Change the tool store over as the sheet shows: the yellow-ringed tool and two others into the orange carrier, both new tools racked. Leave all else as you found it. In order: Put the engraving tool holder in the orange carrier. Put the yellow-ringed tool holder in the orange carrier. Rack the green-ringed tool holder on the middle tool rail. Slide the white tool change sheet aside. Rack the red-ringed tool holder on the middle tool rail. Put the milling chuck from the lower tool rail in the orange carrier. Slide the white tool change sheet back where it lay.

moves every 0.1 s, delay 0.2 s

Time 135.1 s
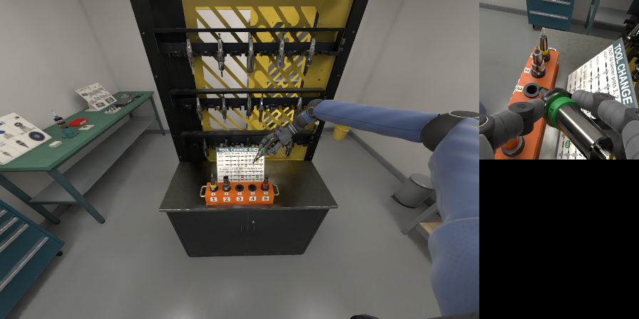C538 R536631439424564491486497599029t500474676i515524677m485526677e645551342

R521486511493501518500
R520485511494502518500
R520485510494503519500
R520484509494503519500
R520483508495504518500
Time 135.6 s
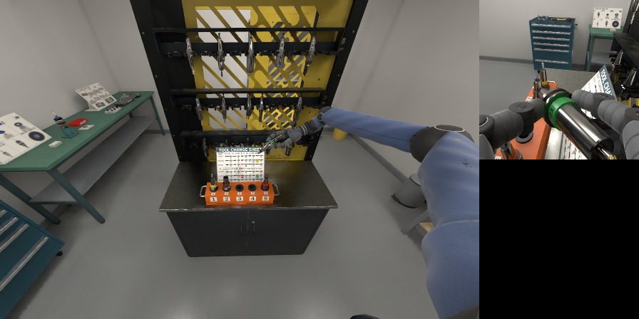C538 R547624446407534485486505599029t500474676i515524677m485526677e644562342

R518482508495504518500e497537495
R517482507495505519500e497542494
R516481507496506519500e494544493
R516481507496506519500e492544492
R513482506496506519500
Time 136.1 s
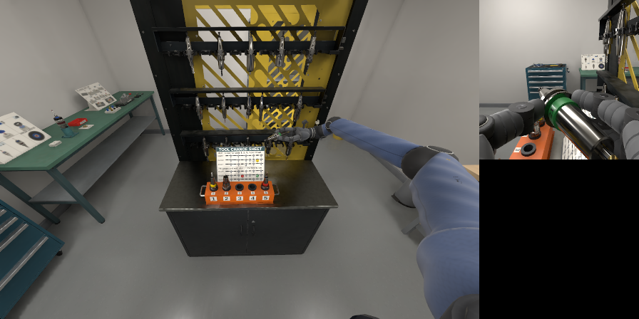C538 R557615452401501489490511599028t500474676i515524677m485526677e645579338

R512482506496506519500
R511482506496507519500
R510482506496507519500
R508483506496507519500
R507483506496506519500
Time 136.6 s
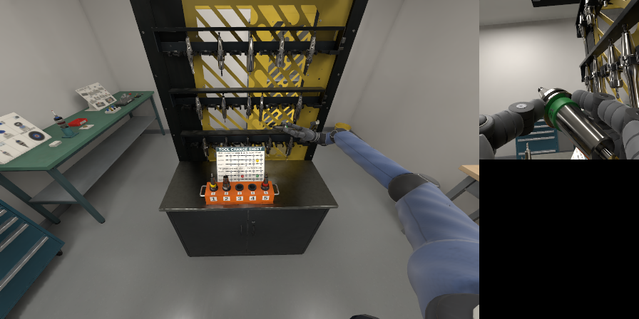C538 R565605457405468502497516599028t500474676i515524677m485526677e642603332

R505484506496506520500
R504484507497507520500
R502485507497507519500
R502486507497506519500
R500487507497506520500
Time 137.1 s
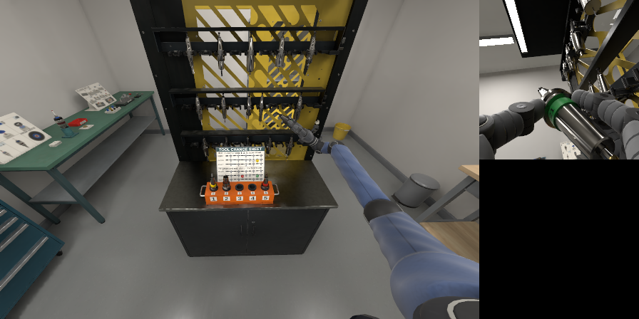C538 R571598461422439516502523597028t500474676i515524677m485526677e627630326

R499488508497506520500
R497489508497506519500
R496489508497506519500
R495491509497505519500
R494491509497505520500
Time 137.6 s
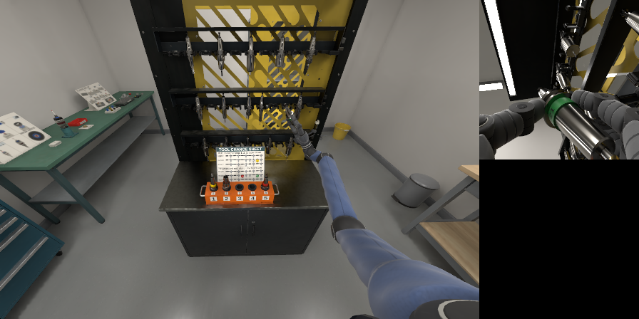C538 R574593467448419528503530595028t500474675i515524677m485526677e601650323

R493492509498505520500
R492494510498505520500
R491494511498504519500
R490495510498504518500
R492494506499503512500
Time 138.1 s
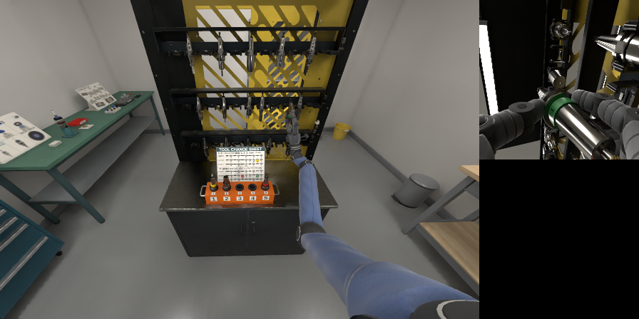C538 R575592472482409536501537593028t500475675i515524677m485526677e568660323

R494492501500501505500
R498491499
hold
hold
hold
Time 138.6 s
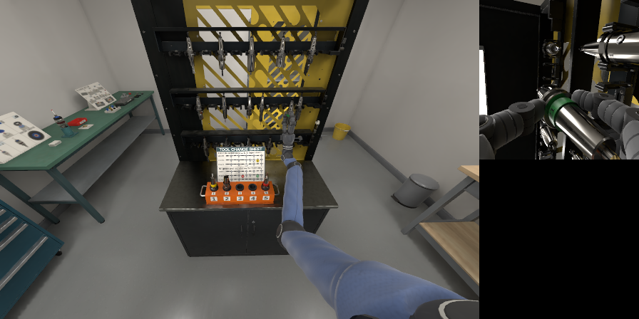C538 R574592475499408539498539592028t500475675i515524677m485526677e552660324

R496494499
R496493499
R496493499
R498494498
hold
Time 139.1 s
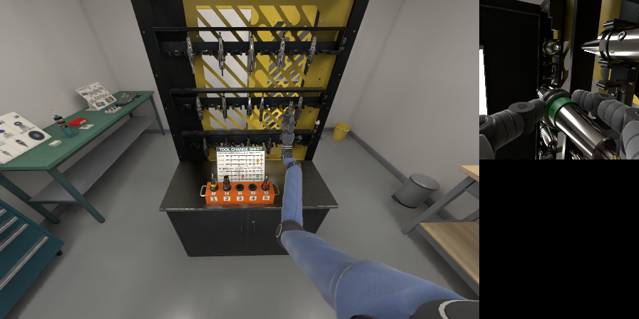C538 R573592475499408539497539592028t500475675i515524677m485526677e551659325

hold
R500498508500501500500
R500501517500503500500
R500500520
R498497517
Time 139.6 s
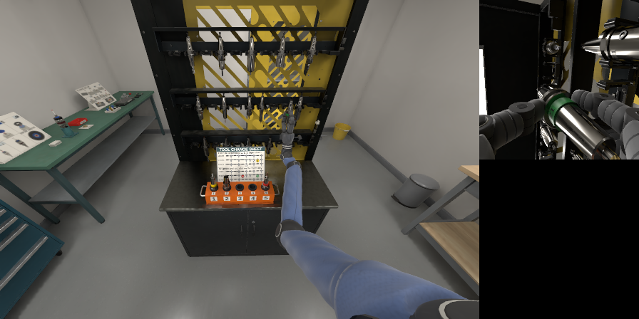C538 R573592477499408539498539592028t500475675i515524677m485526677e551659326

R499494512
R498494508t500522492i500484495m500482494
R498494505
R498492504
R498490504m500484495
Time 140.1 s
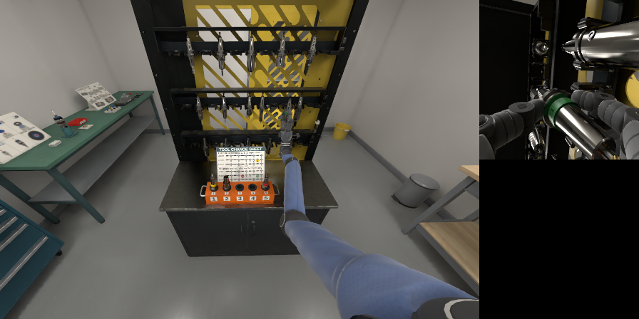C538 R573593485500408539500539592028t500474675i515523677m485526677e556652333

R498488503
R498491501
R499493501
R498493504499500500500
R498493506
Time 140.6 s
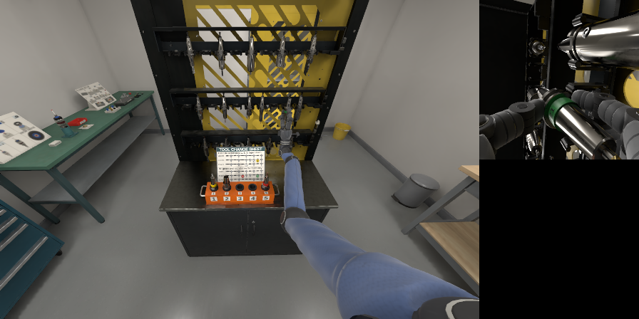C538 R573592487500408539500539592028t500475675i515524677m485526677e556650335

R498494509498500499500
R498494512498500499500
R498494513498500500500
R498494515498500500500
R498495515497501499500
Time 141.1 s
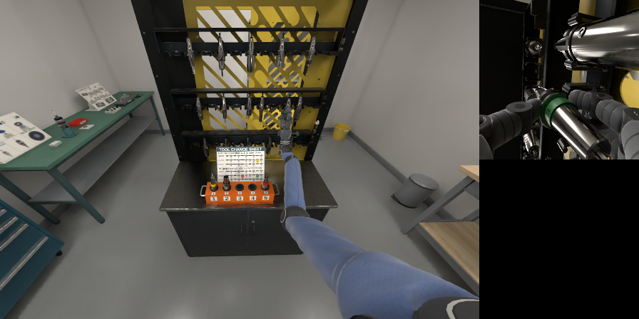C538 R573592490500409541499541591028t500470676i515519676m485522676e557649337

R498495516496501499500
R498496516496500499500t500532490
R498497516496500499500t500534489m500494498
R498497513i500494498
R497496505t500527490
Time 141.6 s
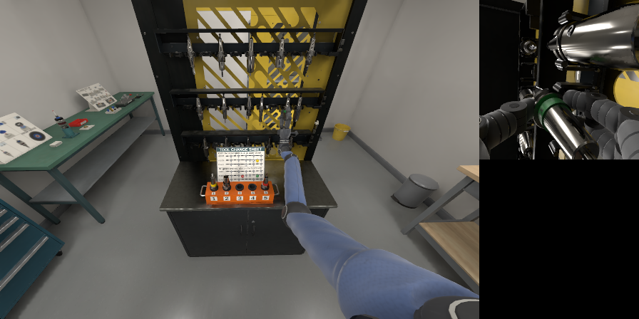C538 R573592494500409542500542591028t500465677i515514674m485517674e558646341

R497495503
hold
hold
R498497502t500515496i500495498m500495499
R498498500t500501500i500500501m500500501
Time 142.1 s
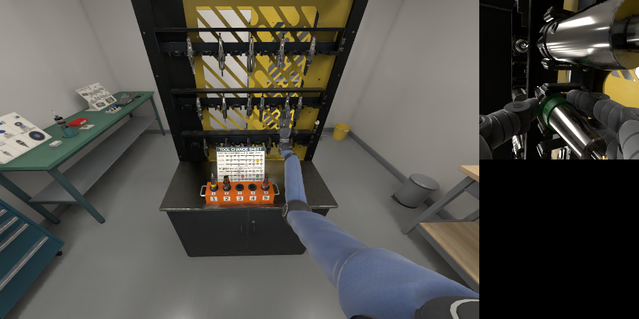C538 R573592496500410544500544590028t500469677i515518676m485520675e558645341

R498499499t500499500i500502500m500501500
R498499498t500498500i500503500m500503500
R498499496t500498499i500504500m500505500
R498500495t500494499i500514501m500511501
R498500495t500493499i500518501m500515502
R498500495t500495500i500519502m500515503
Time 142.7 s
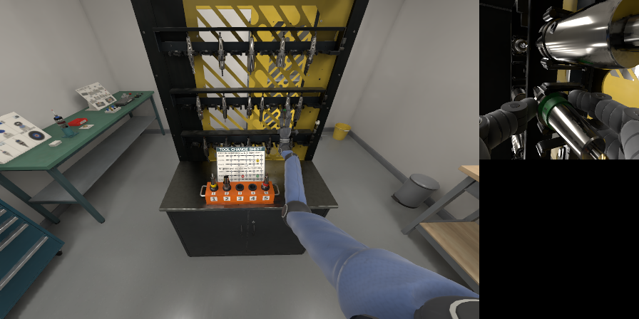C538 R573592495500410544500544590035t500464677i515520676m485522675e558645339

R499500496t500501500i500509501m500513503
Rt500503500i500501501m500504502
Rt500503500m500498500
hold
hold
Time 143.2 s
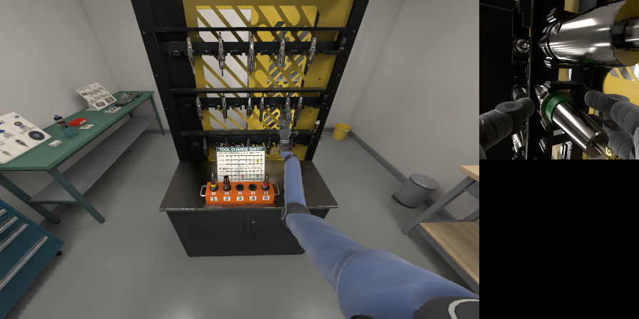C538 R573593494500410544500544590057t500460677i515539678m485541678e557647338

Rm500498500
hold
Rm500498500
R499498497
R500499497
R501499497
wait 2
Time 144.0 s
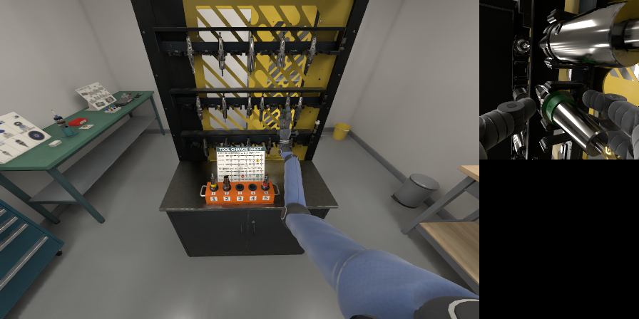C538 R573594494500410544500544590052t500462677i515537678m485536678e557647338

R497499498499499500500
R489508499496496500500
R480517499493493499500m500501500e492504496
R476521495491493499500m500501500e484511489
R475517489490494499500
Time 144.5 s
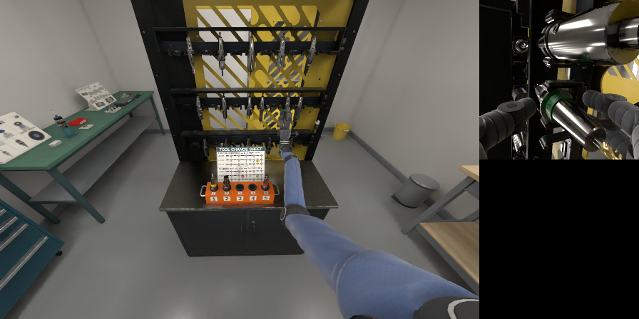C538 R572595494499411546498546589052t500462677i515537678m485536678e556648337

R479510479489496499500
R485503470488499499500
R491498464489501500500
R495497463491501500500t500504500i500496500m500496500
R499500464494501499500t500505499i500496499
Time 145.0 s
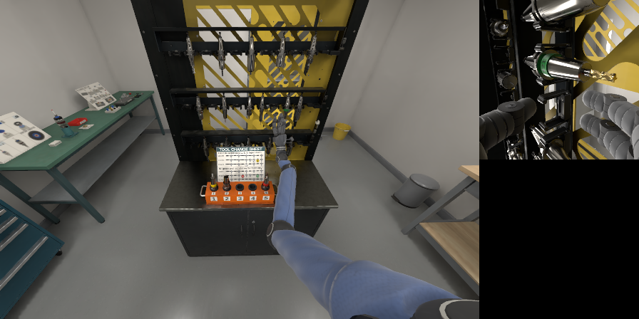C538 R561604487493423563491563577053t500462677i515537678m485537678e539661322

R502503467499499497500t500503500i500497500m500497500
R502508472506496493500t500506499i500495499m500496499
R502513479512493490500t500511497i500491498m500492498
R501519485514491488500t500502500i500498500m500498500
R499521489513490487500t500496501i500503501m500502501
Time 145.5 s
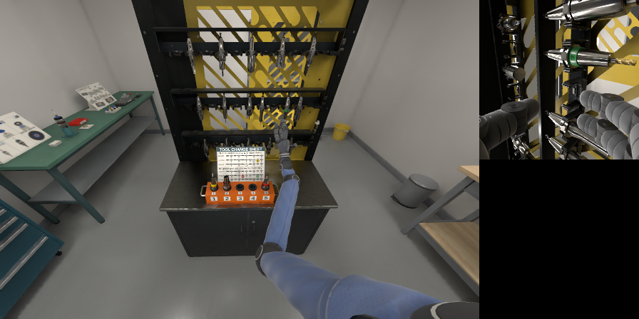C538 R561605470489428568494569572044t500466676i515533678m485533678e532671306

R498523493511490486500
R498525496509490486500i500503501
R500528498507490486500
R501530498505491484500
R504533498504492483500
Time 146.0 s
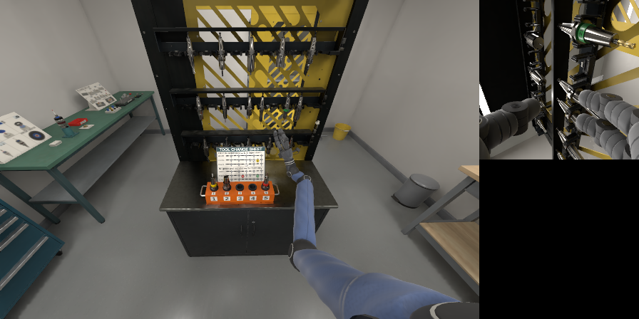C538 R559618465463421549495555584043t500466676i515532678m485532678e566670311

R505533498502493483500
R506534498501493482500
R506533498500494481500
R508532498500495481500
R507533496499495480500
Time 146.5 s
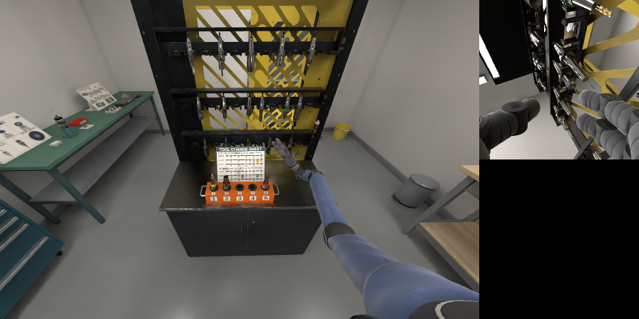C538 R559637464436433538497551586044t500466676i515533678m485532678e600652322

R506533496499495479500
R503532496499494479500
R501529496498494479500
R498527496498495480500
R495525496499494480500
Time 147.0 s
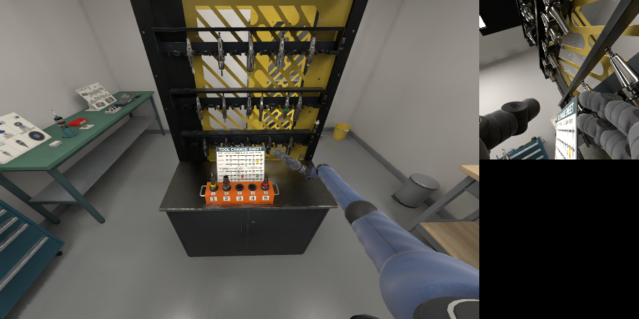C538 R561657463414459531507551586044t500466676i515533678m485532678e617631332

R489522497499493480500
R486518499499492480500
R479515499499491481500
R475509500499490482500
R482504499499493488500
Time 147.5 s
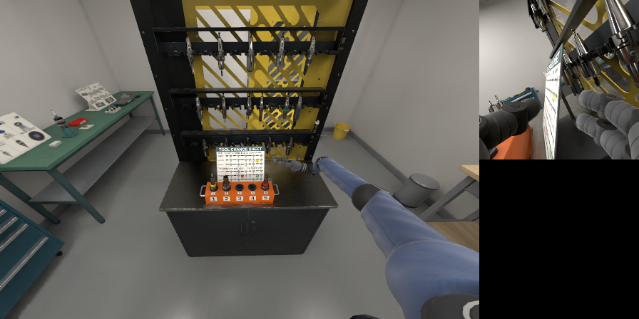C538 R558672462403491521514549586044t500466676i515533678m485532678e620617340

R493499499
hold
hold
hold
R497498497
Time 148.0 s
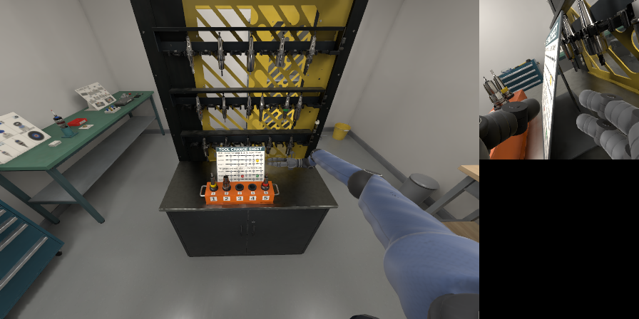C538 R552676462401507511513547587044t500466676i515533678m485532678e617608347

R496498497
hold
hold
hold
R486498497500499501500
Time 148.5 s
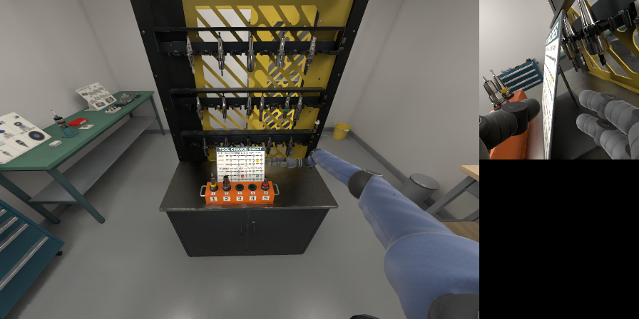C538 R552676462401508511513547587044t500466676i515533678m485532678e617608347

R474499497500497502500t500504500i500496500m500496500
R466499497499496503500t500504499i500496499m500496499
R467498498499496503500t500502500i500496500m500497500
R469498497499497503500t500504500i500495500m500496500
R473498497499497503500t500505499i500496499m500496499
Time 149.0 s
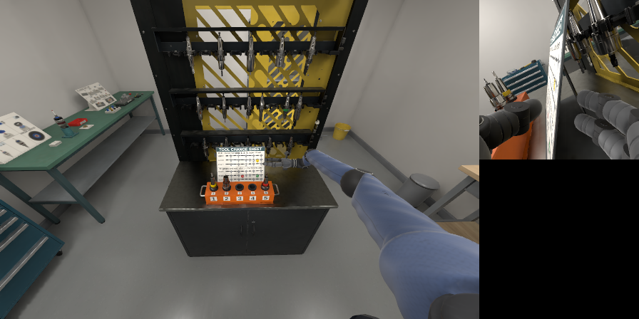C538 R542676462400505507508548587038t500469676i515530678m485529678e612609349

R480498496499498503500t500502500i500497500m500498500
R485498497499498502500t500504500i500496500m500496500
R492499497t500503501
hold
Rt500507498i500494498m500495498
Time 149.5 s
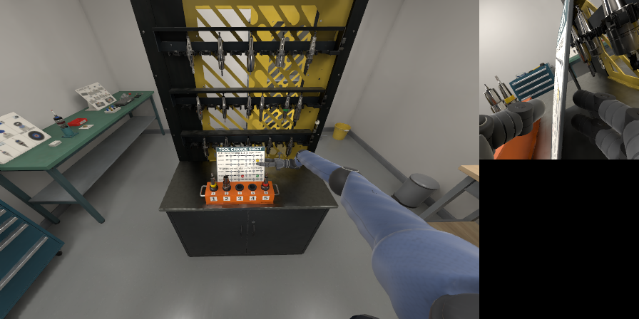C538 R531676461400500502501550586029t500474676i515524678m485525678e602610353

Rt500503500i500497500m500498500
Rt500504501i500496501m500497501
Rt500502501m500498501
Rt500504500i500496500m500496500
Rt500505500i500494500m500495500
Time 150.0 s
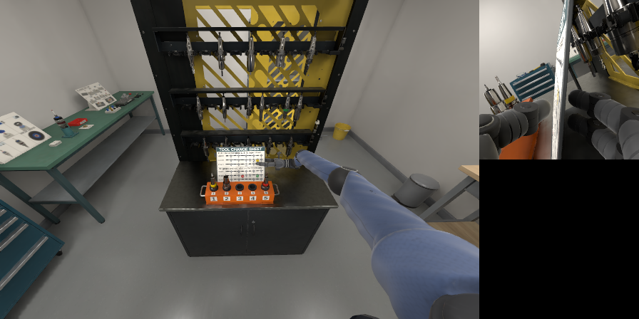C538 R531676461400500502502550586019t500479677i515520678m485521678e601610354

Rt500505500i500494500m500495500
Rt500504500i500495500m500496500
Rt500505500i500494500m500495500
Rt500505500i500494500m500495500
Rt500502500i500495500m500495500
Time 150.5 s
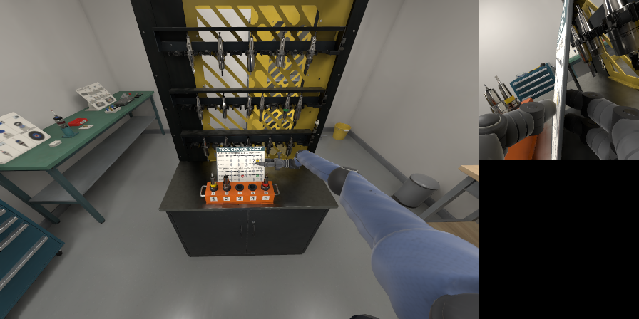C538 R531676461400500502502550586006t500486676i515513678m485515678e601610354

Rt500499500i500499499m500495500
Rt500502499i500497499m500499500
Rt500512495i500490496m500494497
R498497497t500520491i500484493m500488494
Rt500525487i500480491m500484492
Ri500480490
Rm500484492
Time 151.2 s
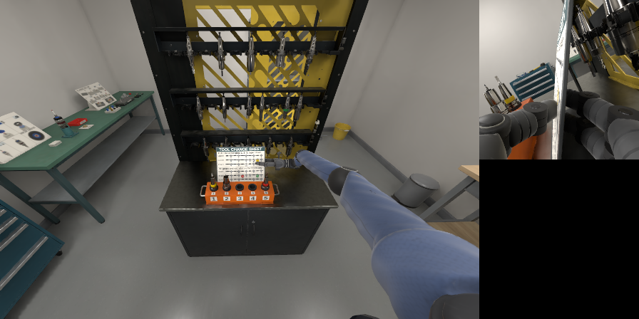C538 R531676461400500502502550586000t500489676i515509678m485509677e601610353

hold
hold
R500498498
R501497498
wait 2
R499497497
R497497497
R495498498
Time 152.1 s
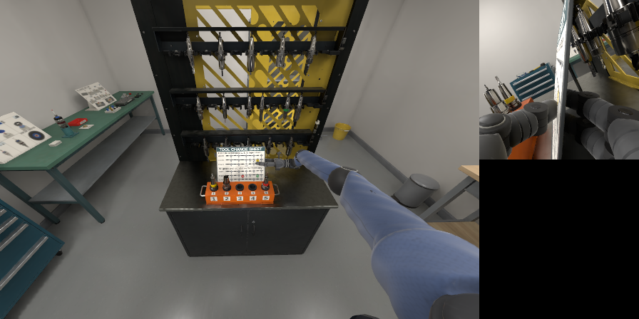C538 R531676461400500502502550586000t500489676i515509678m485509677e601610354

R492497497
R490497497
R489498497
R489497497
R489497497
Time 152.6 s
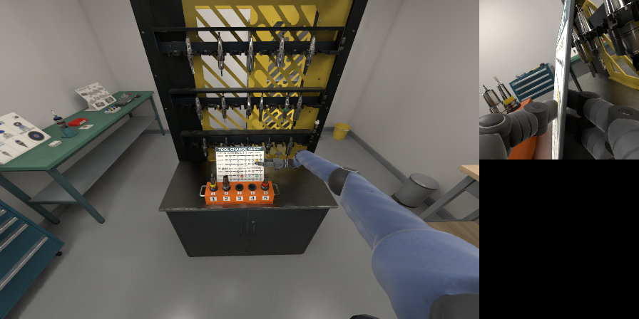C538 R529676461400500502502550586000t500490676i515509678m485509677e601610353

R489498496
R489498496
R489497496500499500500
R488497497
R489498497
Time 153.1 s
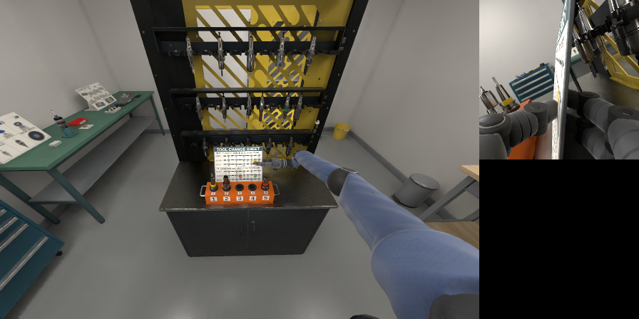C538 R526676461400500502502550586000t500490676i515509678m485509677e600611353

hold
hold
hold
R488498497
R480498497501499500500
R472498496
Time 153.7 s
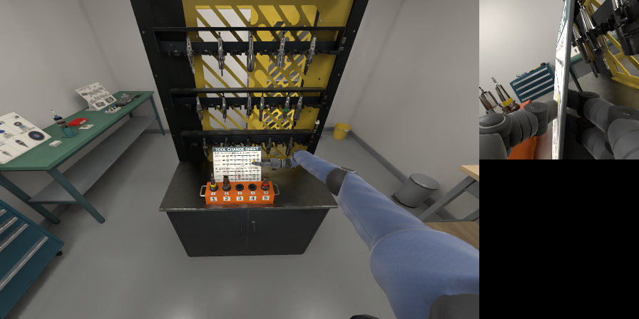C538 R525676461400500501501550586000t500490676i515509678m485509677e599611354

R468498496500499500500
R466498496500499500500
R464498496500498500500
R463498496
R463498496
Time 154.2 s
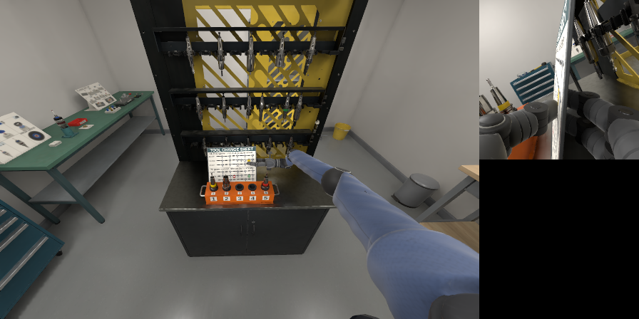C538 R514676461400500500500550586000t500490676i515509678m485509677e595612355

R466498495500499500500
R470498495
R479497496
R488498496501499500500
hold
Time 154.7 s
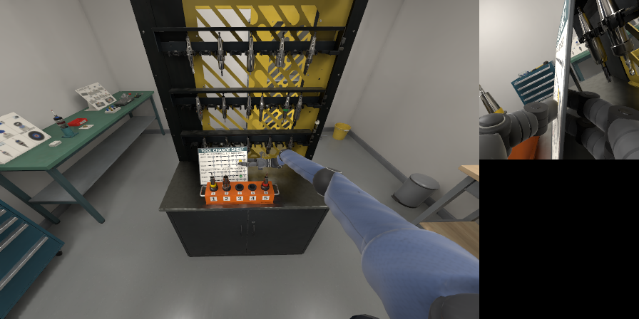C538 R499676461400500498498550586000t500490676i515509678m485509677e587614356

hold
R486498496
R476498496e485503502
R466498496
R463498496500500500500
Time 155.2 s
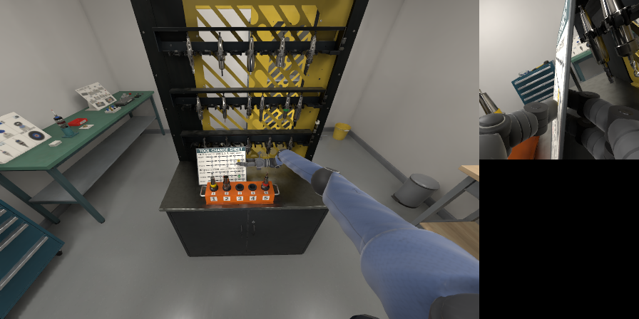C538 R497676461400500498498550587000t500490676i515509678m485509677e586614357

R461498495
R460498495
R463498495
R464498495
R467498495
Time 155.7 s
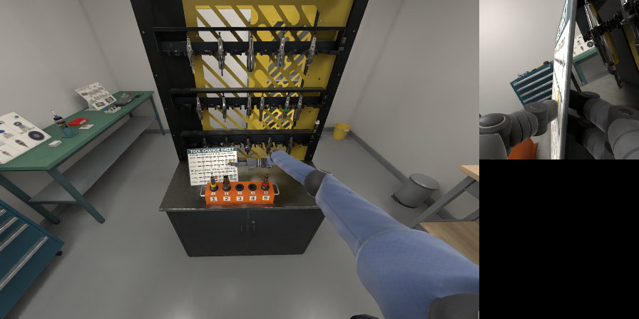C538 R481676460400500497498550587000t500490676i515509678m485509677e579617357

R471498496
R481498496
hold
R494498496
hold
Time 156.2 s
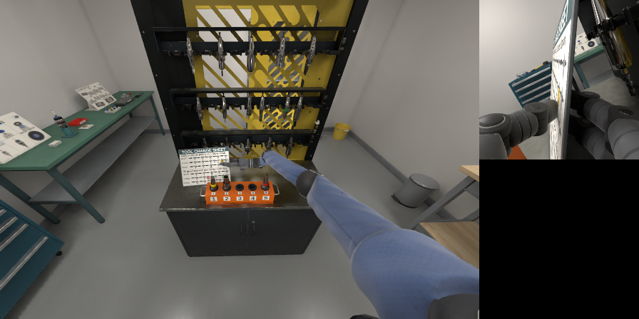C538 R469676460400500497498550587000t500490676i515509678m485509677e571618357

Rt500517492i500484493m500488495
R497498496t500506498i500494498m500496499
R499498496t500499500i500501500m500501500
Rt500498500i500502500m500502500
Rt500497499i500503499m500503499
Rt500496499i500503499m500503499
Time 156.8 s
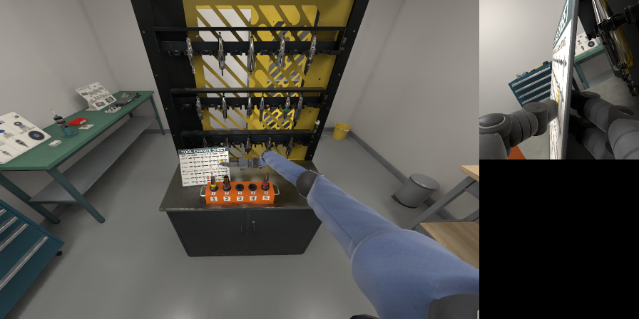C538 R469676460400500497498550587000t500489676i515510679m485510678e572618357

R499498497t500489500i500512499m500512500
Rt500490501i500511500m500511501
Ri500508500m500507501
R501498498t500496501i500504501m500504501
R513498498t500489500i500510500m500510500
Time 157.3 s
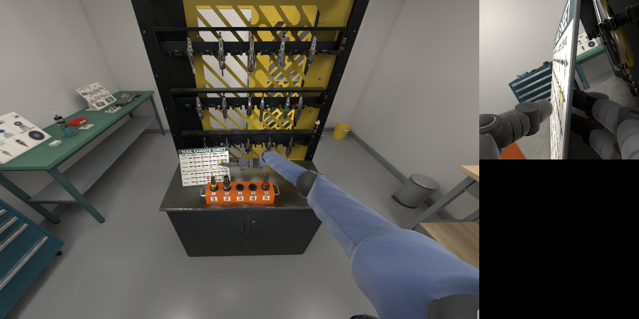C538 R469676460400500497498550587018t500479676i515520678m485520677e572618357

R526498498t500487500i500513500m500513500
R533497498t500489500m500511500
R532496498
R530496498501499499500
R527495498502498497500
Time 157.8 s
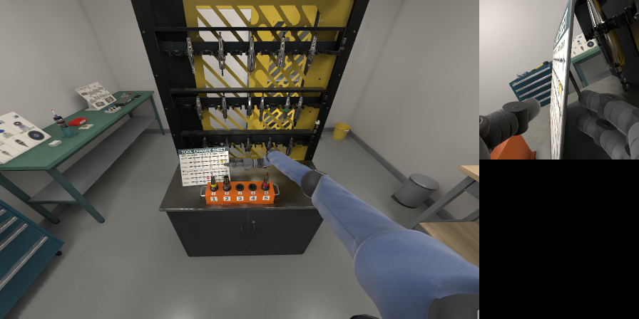C538 R478676460400500498498550587046t500465677i515533678m485533678e578617357

R523492498504496492500
R518489498507494487500
R515488498509493484500
R515489497509493484500
R515488496509494484500
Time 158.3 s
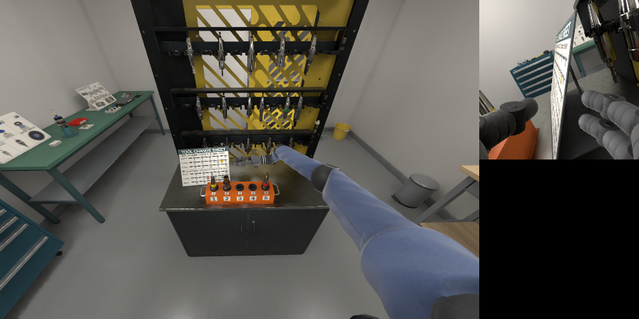C538 R492674460401511493499545589049t500464677i515536678m485535678e587609359

R514487495509494484500
R515486494510493484500
R514487492510493484500e514463506
R515485490510494484500
R516483488510495484500
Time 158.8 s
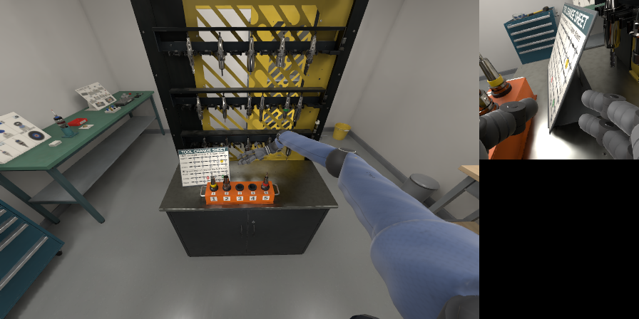C538 R501669459409540487499529596049t500464677i515536678m485535678e598592362

R516480484510496484500
R516478480510496484500
R517475476510497484500
R518472471510498483500e534468487
R519470466509499483500e533468486
